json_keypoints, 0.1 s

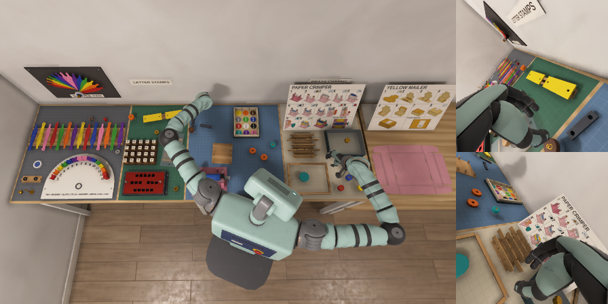R 487 -273 198, 1 0 -100, 77 64 1, 30, tips 13 18 104, 20 60 105, 6 61 105. L 501 537 135, 0 0 -100, 29 -96 0, 31, tips 13 -17 105, 20 -61 106, 5 -61 105. Base. Camera -108 66 1420, 34 13 -93, 36 -93 0
{"right": {"points": [486.2, -273.1, 318.1, 467.7, -288.6, 198.0, 506.0, -256.5, 198.3], "thumb": [13.2, 17.9, 104.4], "index": [19.8, 60.4, 105.3], "middle": [5.8, 60.6, 104.8]}, "left": {"points": [501.1, 536.6, 255.1, 508.2, 512.5, 135.1, 493.2, 561.4, 135.3], "thumb": [12.6, -17.4, 104.6], "index": [20.2, -61.3, 105.6], "middle": [5.1, -61.1, 105.3]}, "base": [0.0, 0.0, 0.000]}

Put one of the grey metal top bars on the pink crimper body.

{"right": {"points": [487.9, -272.9, 317.5, 469.1, -288.4, 197.4, 507.3, -256.3, 197.6], "thumb": [13.4, 17.6, 104.5], "index": [19.8, 60.5, 105.3], "middle": [5.7, 59.8, 104.7]}, "left": {"points": [518.8, 542.0, 218.4, 525.4, 517.7, 98.3, 511.2, 567.1, 98.5], "thumb": [12.8, -16.9, 104.6], "index": [20.1, -61.8, 105.7], "middle": [5.1, -60.6, 105.3]}, "base": [0.0, -0.1, 0.000]}
